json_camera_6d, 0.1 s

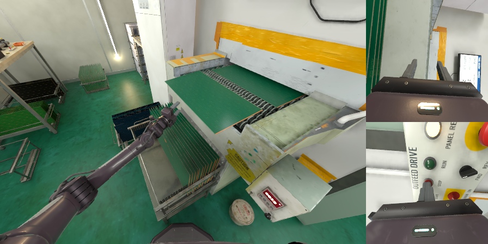R 794 -222 184, 77 -48 42, 14 77 63, 0. L -30 -88 741, 54 -63 56, -6 -69 -72, 52. Base. Head -2 44. Camera 1320, 0 -71 -70
{"right": {"position": [0.794, -0.222, 0.184], "rotation": [0.624, 0.426, -0.655, 0.135, 0.767, 0.627], "gripper": 0.000}, "left": {"position": [-0.030, -0.088, 0.741], "rotation": [-0.843, -0.354, 0.405, -0.059, -0.688, -0.723], "gripper": 0.052}, "base": [0.000, 0.000, 0.000], "head": [-0.030, 0.771]}

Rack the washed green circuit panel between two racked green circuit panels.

{"right": {"position": [0.793, -0.222, 0.183], "rotation": [0.624, 0.426, -0.655, 0.135, 0.767, 0.627], "gripper": 0.000}, "left": {"position": [-0.017, -0.106, 0.753], "rotation": [-0.843, -0.354, 0.405, -0.059, -0.688, -0.723], "gripper": 0.052}, "base": [0.000, 0.000, 0.000], "head": [-0.030, 0.771]}
